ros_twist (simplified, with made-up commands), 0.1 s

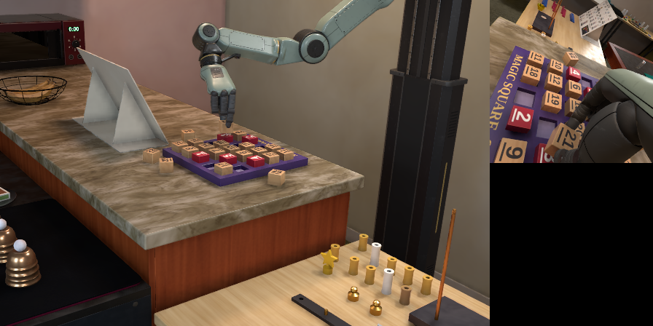R 683 -130 98, -6 2 -100, 35 94 0, 18, tips 19 30 149, 20 81 150, 8 53 78, -13 51 69. Base. Camera 1744 1278 585, -59 -73 -33, -78 62 4

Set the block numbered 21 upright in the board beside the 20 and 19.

twist: {linear: {x: -0.018, y: 0.100, z: -0.052}, angular: {x: 0.04, y: 0.04, z: 0.88}}
gripper: {position: 0.003}
thumb: {thumb_x: 0.000, thumb_y: 0.000, thumb_z: 0.000}
index: {index_x: 0.000, index_y: 0.000, index_z: 0.000}
middle: {middle_x: 0.000, middle_y: 0.000, middle_z: 0.000}
ring: {ring_x: 0.000, ring_y: 0.000, ring_z: 0.000}
cmd_vel: {linear: {x: 0.000, y: 0.000}, angular: {z: 0.00}}
